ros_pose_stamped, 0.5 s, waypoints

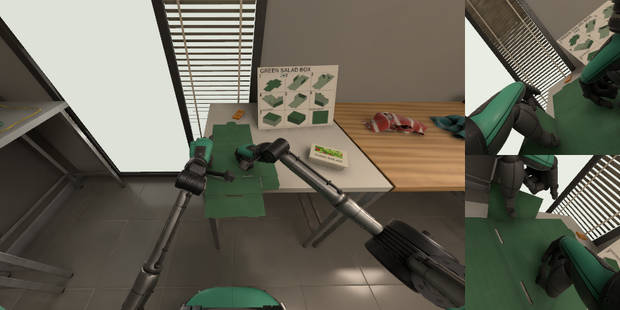R 560 -42 858, 13 8 -99, 81 56 16, 0, tips 17 36 105, 18 58 108, 6 44 74, -10 40 67, -22 39 60. L 571 84 931, 67 -4 -74, -74 3 -67, 68, tips 17 10 123, 15 -103 125, 6 -43 75, -10 -40 66, -22 -39 60. Base. Head 0 39. Camera 120 -1 1340, 72 0 -69, 0 -100 0
right_pose: {position: {x: 0.5598, y: -0.0421, z: 0.8583}, orientation: {x: 0.463, y: 0.883, z: 0.068, w: 0.038}}
right_gripper: {position: 0.0000}
right_thumb: {thumb_x: 0.0173, thumb_y: 0.0361, thumb_z: 0.1046}
right_index: {index_x: 0.0183, index_y: 0.0584, index_z: 0.1076}
right_middle: {middle_x: 0.0062, middle_y: 0.0435, middle_z: 0.0744}
right_ring: {ring_x: -0.0101, ring_y: 0.0401, ring_z: 0.0666}
right_little: {little_x: -0.0216, little_y: 0.0394, little_z: 0.0598}
left_pose: {position: {x: 0.5711, y: 0.0836, z: 0.9310}, orientation: {x: -0.644, y: 0.675, z: -0.262, w: 0.246}}
left_gripper: {position: 0.0681}
left_thumb: {thumb_x: 0.0170, thumb_y: 0.0098, thumb_z: 0.1229}
left_index: {index_x: 0.0154, index_y: -0.1033, index_z: 0.1245}
left_middle: {middle_x: 0.0060, middle_y: -0.0434, middle_z: 0.0745}
left_ring: {ring_x: -0.0096, ring_y: -0.0400, ring_z: 0.0660}
left_little: {little_x: -0.0216, little_y: -0.0391, little_z: 0.0600}
base: {forward: 0.0000, left: 0.0000, turn_left: 0.000}
head: {pan: -0.002, tilt: 0.680}

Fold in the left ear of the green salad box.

right_pose: {position: {x: 0.5584, y: -0.0413, z: 0.8411}, orientation: {x: 0.464, y: 0.882, z: 0.066, w: 0.035}}
right_gripper: {position: 0.0076}
right_thumb: {thumb_x: 0.0203, thumb_y: 0.0283, thumb_z: 0.1107}
right_index: {index_x: 0.0186, index_y: 0.0592, index_z: 0.1081}
right_middle: {middle_x: 0.0061, middle_y: 0.0436, middle_z: 0.0750}
right_ring: {ring_x: -0.0101, ring_y: 0.0401, ring_z: 0.0668}
right_little: {little_x: -0.0211, little_y: 0.0396, little_z: 0.0599}
left_pose: {position: {x: 0.5700, y: 0.0748, z: 0.9377}, orientation: {x: -0.644, y: 0.676, z: -0.260, w: 0.246}}
left_gripper: {position: 0.0659}
left_thumb: {thumb_x: 0.0137, thumb_y: 0.0075, thumb_z: 0.1233}
left_index: {index_x: 0.0154, index_y: -0.1056, index_z: 0.1236}
left_middle: {middle_x: 0.0060, middle_y: -0.0439, middle_z: 0.0745}
left_ring: {ring_x: -0.0097, ring_y: -0.0399, ring_z: 0.0663}
left_little: {little_x: -0.0215, little_y: -0.0391, little_z: 0.0601}
base: {forward: 0.0000, left: -0.0001, turn_left: 0.000}
